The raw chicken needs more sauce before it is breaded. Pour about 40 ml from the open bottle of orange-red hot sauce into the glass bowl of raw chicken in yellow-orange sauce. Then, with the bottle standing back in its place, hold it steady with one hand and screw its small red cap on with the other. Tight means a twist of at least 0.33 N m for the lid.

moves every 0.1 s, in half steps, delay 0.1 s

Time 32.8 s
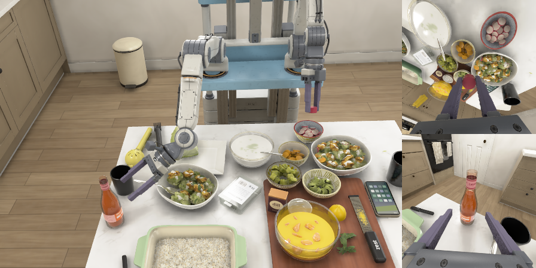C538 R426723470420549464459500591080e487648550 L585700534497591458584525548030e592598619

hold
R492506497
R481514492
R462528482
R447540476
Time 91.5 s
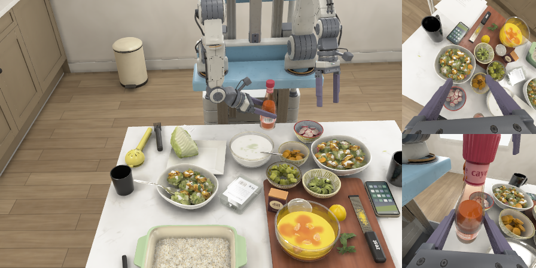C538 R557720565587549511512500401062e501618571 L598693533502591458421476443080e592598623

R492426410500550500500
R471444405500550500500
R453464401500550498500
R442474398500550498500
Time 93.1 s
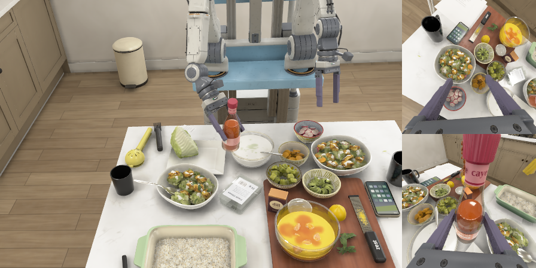C538 R511703506541562433413504450062e493605592 L598693533502591458421476443080e592599623

R384500449515546510500
R384502449513546509500
R384502449511548509500
R384502451509548509500
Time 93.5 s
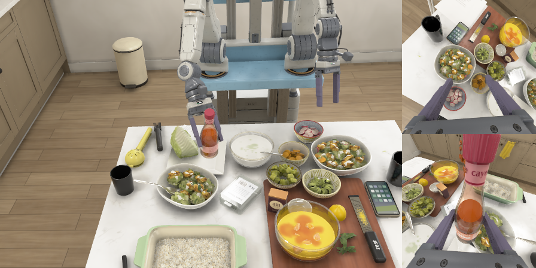C538 R493703498522569431404502472062e492606591 L598693533502591458421476443080e592599623

R384502451509548509500
R386502452507550507500
R388504452503548508500
R390504454501548508500
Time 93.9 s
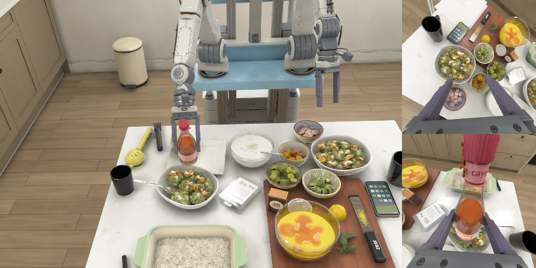C538 R474704489499573431400499500062e489608587 L598693533502591458421476443080e592599623

R392506456499548508500
R394506455499546508500
R394506455495546509500
R394506455493548509500
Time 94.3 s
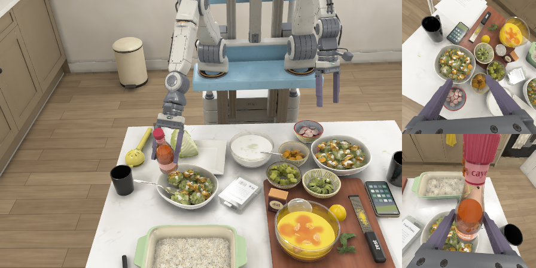C538 R456706482477572434404495527062e487613580 L598693533502591458421476443080e592599623

R394506455489548509500
R394506455485546510500
R394506455483546510500
R397506457481544512500
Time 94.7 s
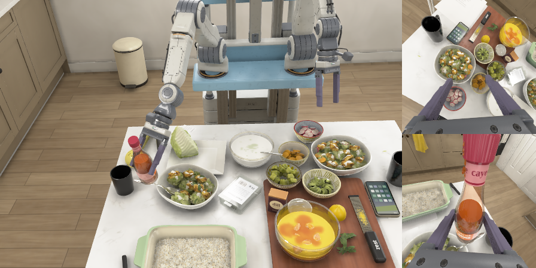C538 R438707474457567439415493553062e483621571 L598693533502591458421476443080e592599623

R401506457479544512500
R403510461477542513500
R411520464477542511500
R420534467479542510500
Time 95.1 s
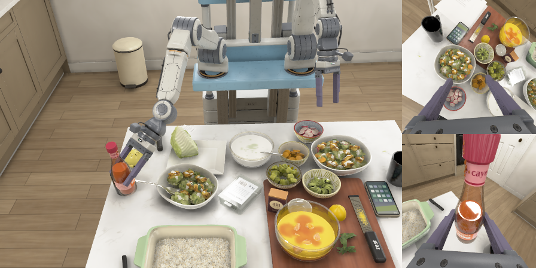C538 R421709467438556446432496573062e480632562 L598693533502591458421476443080e592599623

R435556475485542510500
R452576481491540507500
R469576489496534502500
R483560494500524502500
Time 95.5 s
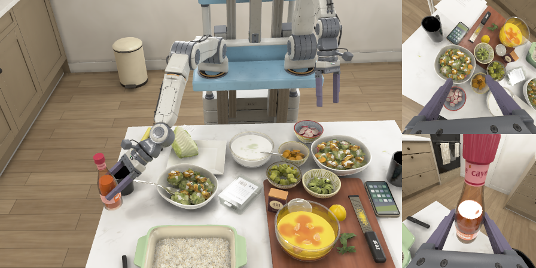C538 R409719463424549458452500588062e477649552 L598693533502591458421476443080e592599623

R494534499500514500500
hold
R500502500
hold
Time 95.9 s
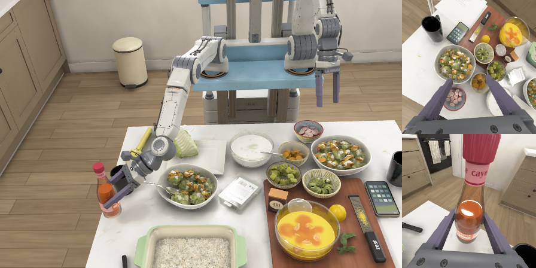C538 R408725463420549465460500592062e477661548 L598693533502591458421476443080e592599623

hold
hold
R502506500500500502500
R502516498
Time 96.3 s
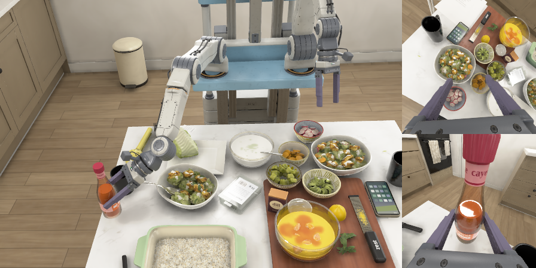C538 R408725463420549465460500592062e477661548 L598693533502591458421476443080e592599623

R502532496
R502542496
R502546498
R504540498500498502500
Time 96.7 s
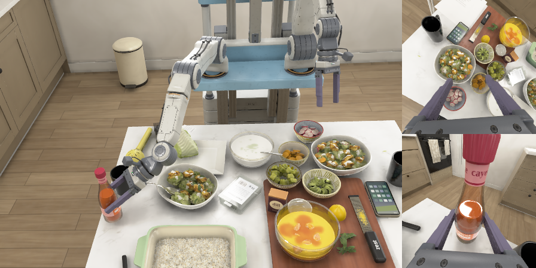C538 R408731462420549465460500592062e477665547 L598693533502591458421476443080e592599623

R502528500
R502518500
hold
R500502500
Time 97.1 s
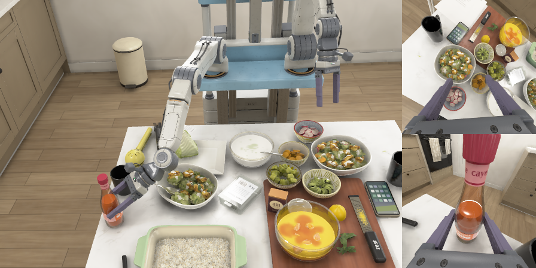C538 R408736462420548465459499591062e477670546 L598693533502591458421476443080e592599623

hold
hold
R500500500500500500518
hold
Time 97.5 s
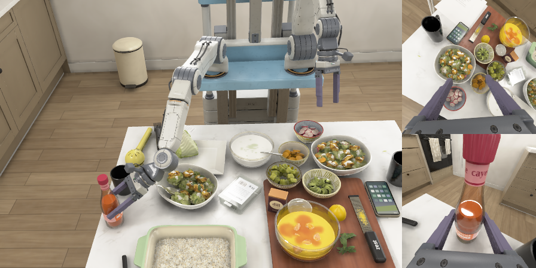C538 R408737462420548465459499591062e477670546 L598693533502591458421476443080e592598623

hold
hold
hold
hold
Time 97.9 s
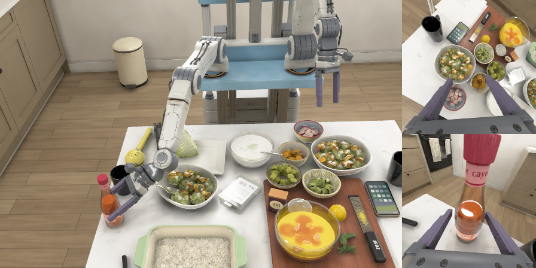C538 R408737462420548464459499591080e477670546 L598693533502591458421476443080e592598623

hold
hold
hold
R506494503
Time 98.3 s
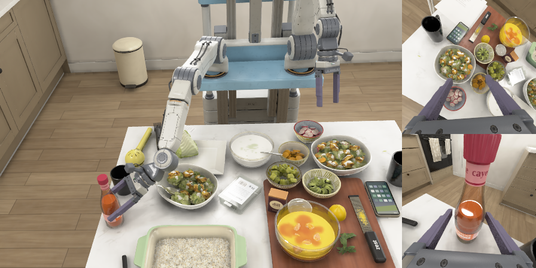C538 R408737462420548465459499591080e477670546 L598693533502591458421476443080e592599623

R517488508
R532474515
R544464519
R555450524
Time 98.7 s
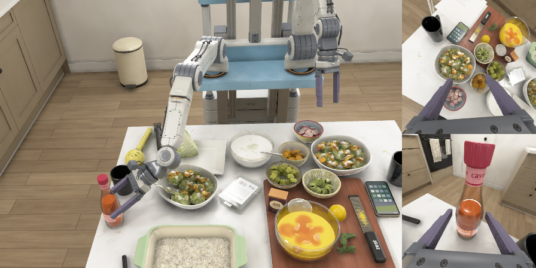C538 R411734463420548464459499591080e478667546 L598693533502591458421476443080e592599623

R563438525500496500500
R568422529500494500500
R572408530500490500500
R572402530500490500500
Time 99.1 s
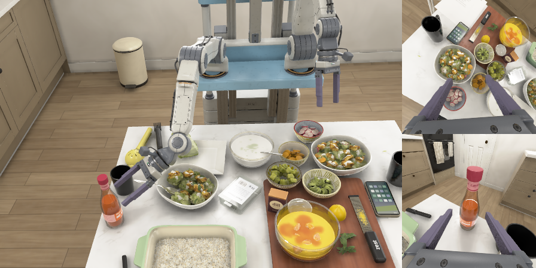C538 R422723468421548462457500590080e484652549 L598693533502591458421476443080e592599623

R567404527500488500500
R555424522502490500500
R538444516
R521470510
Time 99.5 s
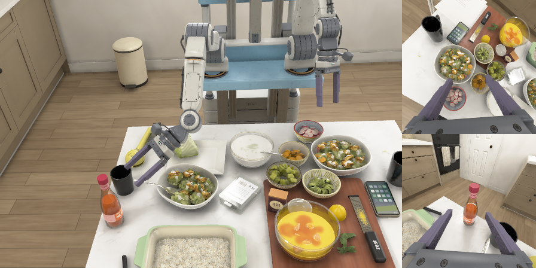C538 R433708472423548457451499587080e490635557 L598693533502591458421476443080e592599623

hold
hold
hold
hold
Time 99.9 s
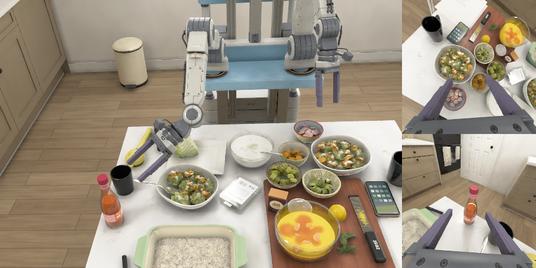C538 R435706473424548457451499587080e491632559 L598693533502591458421476443080e592599623

hold
hold
hold
hold
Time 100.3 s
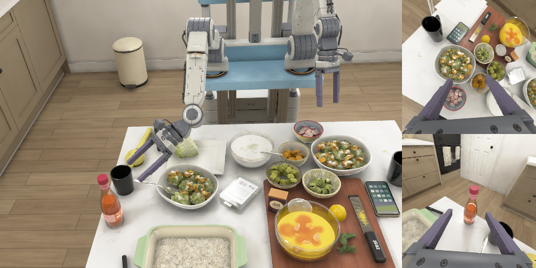C538 R435706473424548457451499587080e491632559 L598693533502591458421476443080e592599623

hold
hold
hold
hold
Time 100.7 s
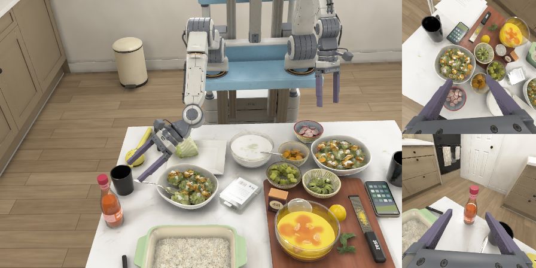C538 R435706473424548457451499587080e491632559 L598693533502591458421476443080e592599623

hold
hold
hold
hold
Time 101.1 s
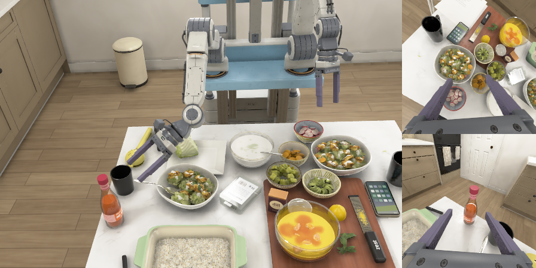C538 R435706473424548457451499587080e491632559 L598693533502591458421476443080e592599623

done
